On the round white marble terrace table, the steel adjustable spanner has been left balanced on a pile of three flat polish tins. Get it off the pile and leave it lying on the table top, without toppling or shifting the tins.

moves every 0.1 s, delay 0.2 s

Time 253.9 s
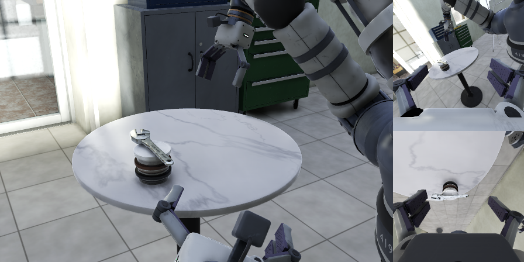C523 R511569487468590470556492418120e535518437 L507570350516507598591539483120e558558263

hold
R498501499501498500500
R495503498503494501500
R492505497506489501500
R489506496508485501500
R486507495509483501500
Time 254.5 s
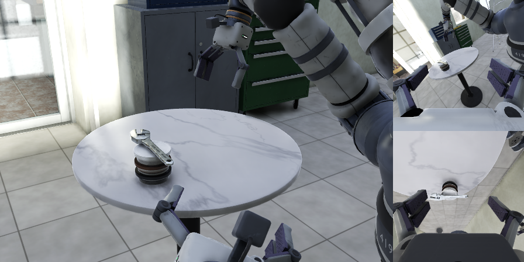C523 R510570486470591471562496422120e534518436 L507570350516507599591539483120e558558263

R485507494509482501500
R484507494509482501500
R484507493509481501500e494507489
R483506493509482501500e493508490
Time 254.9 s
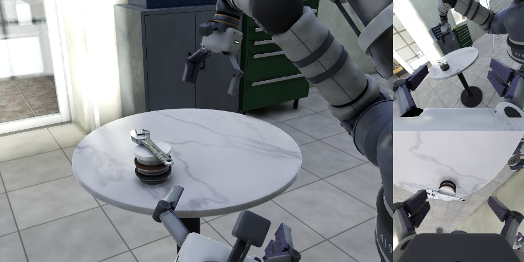C523 R504573484475594476580505440120e533520432 L507570350516507599591539483120e558558263

R482506493508482500460
R482507494508482500460
R482507493508481500460
R482506493507481500500
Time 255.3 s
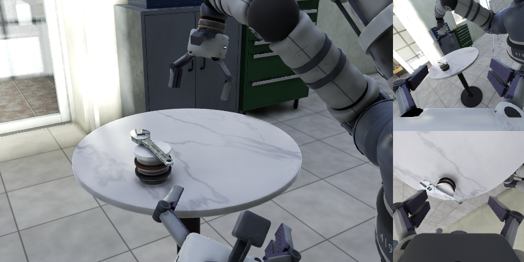C523 R497575481481596481592511463120e530523428 L507570350516507599591539483120e558558263

R481506493507481499460
R480507493507481499460
R480508492506481499465
R480509492506481499500e492511496
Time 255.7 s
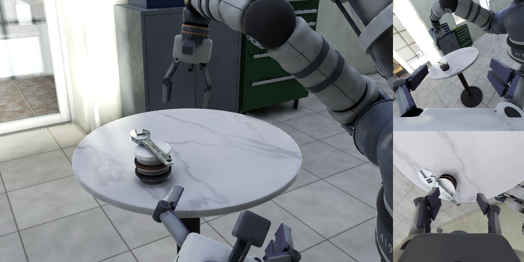C523 R489578478486598487599512490080e529526426 L507570350516507599591539483120e558558263

R480509492506481498500
R480510492506481498500
R480511492505480498500
R481514493505480498500
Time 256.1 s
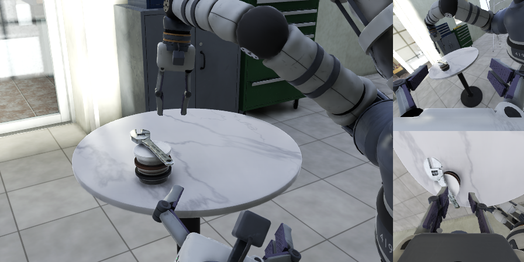C523 R481582475492599492598509518044e525530425 L507570350516507599591539483120e558558263

R481517493505481498500
R482519493504482497500
R484520494503484498500
R488520496502488498500
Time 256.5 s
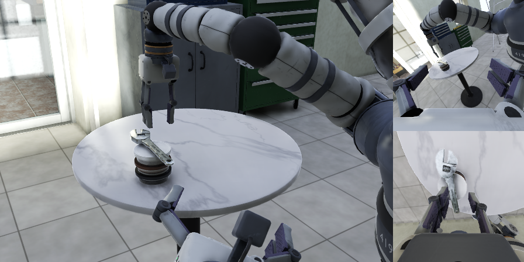C523 R474588472498600498590503544044e522535426 L507570350516507599591539483120e558558263

R492518497502492499500
R495512498501496500500e496509497
R498506499
hold
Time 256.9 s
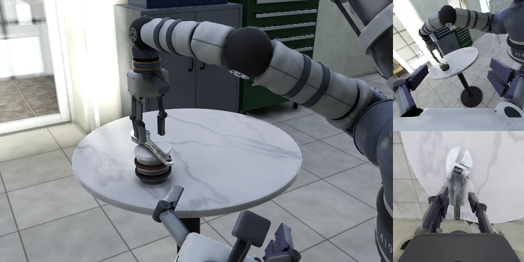C523 R470595471500600500584500555044e520539426 L507570350516507599591539483120e558558263

R500499500500500500500
hold
hold
R500505500
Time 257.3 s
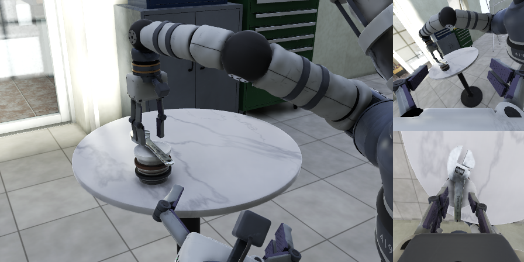C523 R470595471500600500584500555044e520539425 L507570350516507599591539483120e558558263

R500509499
R500511499
R500510500
R500507500
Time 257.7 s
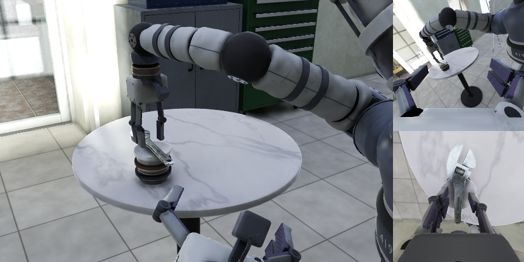C523 R470599470500600500584500555044e519540425 L507570350516507599591539483120e558558263

R500504500
hold
hold
R500500500500500500460
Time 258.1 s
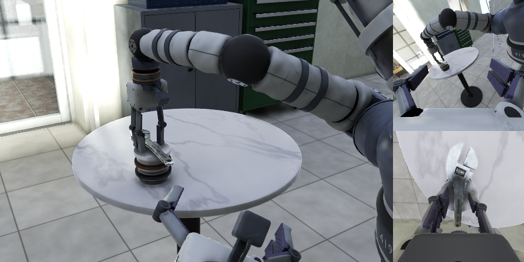C523 R470600470500600500584500555044e519541425 L507570350516507599591539483120e558558263

R500500500500500500460
R500500500500500500460
hold
R500500500500500500460
R500500500500500500473
hold
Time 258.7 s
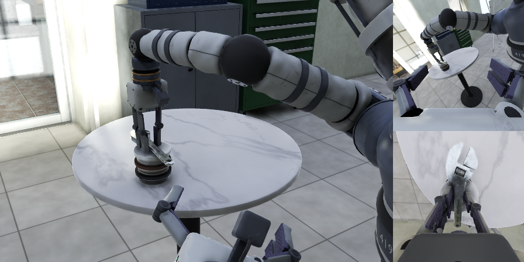C523 R470600470500600500584500555022e519541425 L507570350516507599591539483120e558558263

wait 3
R500497500
R500493500
R501487501
R502483501
R503482502
